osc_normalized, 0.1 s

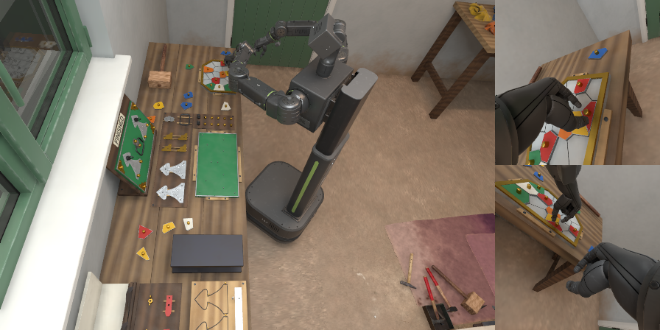R 541 -292 77, 0 1 -100, 85 53 1, 10, tips 13 24 104, 13 55 105, 5 37 62, -9 34 56, -18 33 50. L 607 -123 43, -1 1 -100, -100 7 1, 10, tips 12 -23 105, 13 -55 106, 6 -36 57, -9 -35 50, -19 -35 46. Base. Camera -271 1123 1251, 27 -51 -81, -79 -60 11

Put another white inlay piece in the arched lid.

[0.000, 0.000, 0.000, 0.000, 0.000, 0.000, 0.75, 0.000, 0.000, 0.000, 0.000, 0.000, 0.000, 0.000, 0.000, 0.000, 0.000, 0.000, 0.000, 0.000, 0.000, 0.000, -0.080, 0.148, 0.007, 0.000, 0.000, 0.000, 0.74, 0.000, 0.000, 0.000, 0.000, 0.000, 0.000, 0.000, 0.000, 0.008, 0.000, -0.009, -0.008, 0.005, 0.008, 0.013, 0.000, 0.000, 0.000]
